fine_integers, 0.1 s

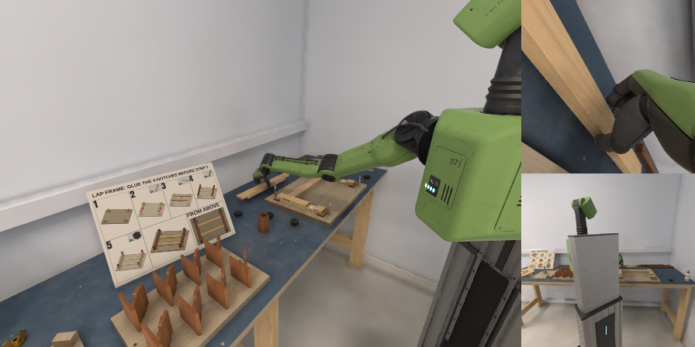R 474 -716 46, -35 -41 -84, 76 -65 0, 34, tips 16 22 124, 23 71 125, 6 71 125, -10 43 56. Base. Camera 488 424 567, 1 -93 -37, -100 1 -3
47397,-71633,4571,25521,11768,-7450,3442,1575,2157,12426,2341,7100,12510,570,7098,12451,-999,4294,5567,0,0,0

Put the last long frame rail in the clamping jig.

48821,-69379,7871,24891,12086,-7650,1996,1746,4615,11733,2227,5894,12224,539,6012,12066,-995,4210,5619,0,0,4
